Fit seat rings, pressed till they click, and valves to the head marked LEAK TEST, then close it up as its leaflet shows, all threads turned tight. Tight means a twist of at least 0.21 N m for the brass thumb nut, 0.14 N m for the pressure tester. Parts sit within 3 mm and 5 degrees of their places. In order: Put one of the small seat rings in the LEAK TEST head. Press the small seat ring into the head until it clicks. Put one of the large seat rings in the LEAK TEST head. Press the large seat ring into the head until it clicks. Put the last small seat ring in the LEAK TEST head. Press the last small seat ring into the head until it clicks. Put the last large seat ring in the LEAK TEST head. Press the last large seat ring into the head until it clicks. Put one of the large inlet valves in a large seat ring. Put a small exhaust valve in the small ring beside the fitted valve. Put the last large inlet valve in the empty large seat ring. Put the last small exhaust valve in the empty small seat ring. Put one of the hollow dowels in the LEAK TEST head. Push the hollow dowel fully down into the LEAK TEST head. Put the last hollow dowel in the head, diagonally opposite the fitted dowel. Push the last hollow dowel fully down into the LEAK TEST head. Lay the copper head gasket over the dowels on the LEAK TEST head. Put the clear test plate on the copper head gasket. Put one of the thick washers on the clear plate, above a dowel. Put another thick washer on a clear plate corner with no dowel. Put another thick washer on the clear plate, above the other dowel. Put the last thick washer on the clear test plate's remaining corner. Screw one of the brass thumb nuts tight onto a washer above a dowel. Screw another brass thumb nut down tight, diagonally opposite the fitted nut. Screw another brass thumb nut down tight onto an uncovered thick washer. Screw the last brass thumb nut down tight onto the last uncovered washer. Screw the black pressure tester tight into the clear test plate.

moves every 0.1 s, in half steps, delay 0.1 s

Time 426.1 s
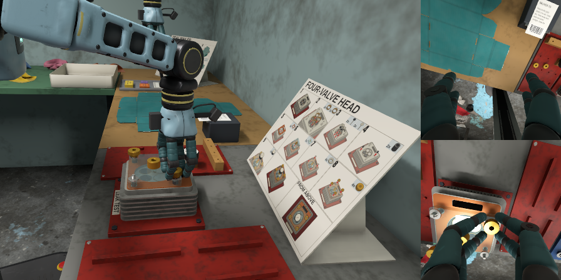C522 R487573386500600500559500419013t519486631i519515631m481514631r481485631e434497334 L451530527500600500548500412112t519566631i519434631m481434631r481566631e379487550

R497498500499350499500
R497498500500350500500
R497498500500360500500
R497498500500400500500
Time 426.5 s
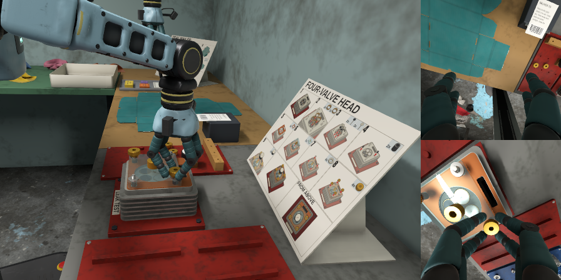C522 R487573386500600500600500493013t519486631i519515631m481514631r481485631e434497334 L451530527500600500548500412112t519566631i519434631m481434631r481566631e379487550

hold
hold
hold
R497498500500500500500
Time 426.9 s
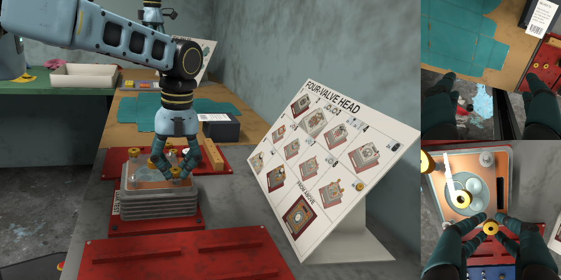C522 R487573386500600500599500516013t519486631i519515631m481514631r481485631e434496334 L451530527500600500548500412112t519566631i519434631m481434631r481566631e379487550

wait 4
R497498500500514500500t500505500i500494500m500495500r500505500e501516499
R497498500500532500500
R499498501500570500500t500505500m500495500r500505500
R497500500500604500500t500505500i500494500m500494500r500505500
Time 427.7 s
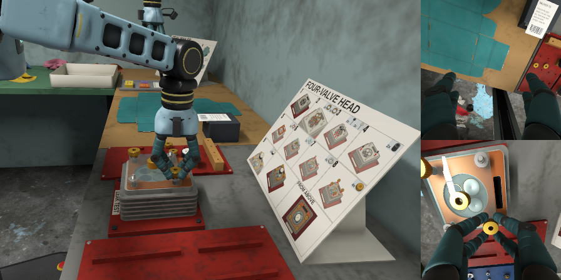C522 R487573386500600500600500499003t519490631i519510631m481511632r481489631e434498334 L451530527500600500548500412112t519566631i519434631m481434631r481566631e379487551

R496500501500630500500t500505500i500494500m500500499r500505500
R496498501500638500500t500502499i500497499m500496499r500503499
R497498503500640500500t500506497i500490495m500490495r500509496
R497498503500642500500t500511494i500484491m500482492r500514492
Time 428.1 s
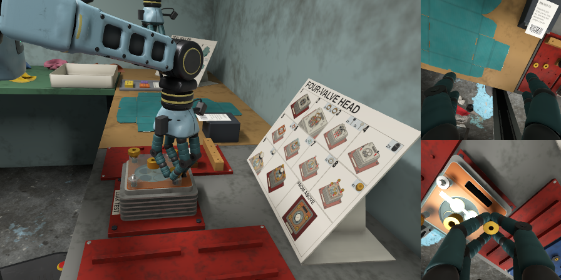C522 R487573385500600500571500429000t519493631i519506631m481509631r481494630e434498334 L451530527500600500548500412112t519566631i519434631m481434631r481566631e379487551

R497498503500642500500t500513494i500480489m500480490r500518491
R497496503500642500500r500517491
R497496503500640500500
R497496503500640500500
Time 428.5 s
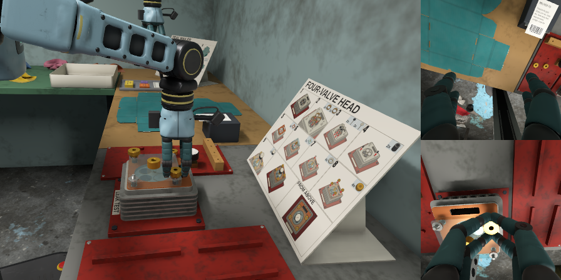C522 R487573386500600500495500400000t519495630i519506631m481507630r481496630e434498334 L451530527500600500548500412112t519566631i519434631m481434631r481566631e379487551

R497498503500642500500
R497496503500642500500
R496496501500642500500
R496496501500642500500
